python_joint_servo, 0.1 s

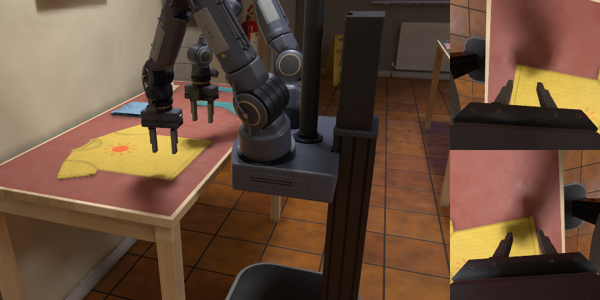R joints 0 31 17 123 -44 42 -31, 363 -134 891, 0 0 -100, -99 12 0, 52. L joints -19 29 -10 123 -27 36 -51, 365 157 891, -1 0 -100, 99 11 -1, 50. Torso joints 522. Base. Camera -196 1183 1364, 31 -87 -38, -94 -33 -2
right.servo_j([-0.003, 0.538, 0.296, 2.145, -0.769, 0.736, -0.540])
right.gripper.move(0.052)
left.servo_j([-0.329, 0.502, -0.172, 2.147, -0.470, 0.620, -0.887])
left.gripper.move(0.050)
torso.move(0.522)
base.move(0.000, 0.000, 0.000)

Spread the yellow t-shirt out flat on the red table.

right.servo_j([-0.022, 0.637, 0.245, 2.151, -0.877, 0.650, -0.522])
right.gripper.move(0.049)
left.servo_j([-0.309, 0.599, -0.179, 2.162, -0.524, 0.498, -0.908])
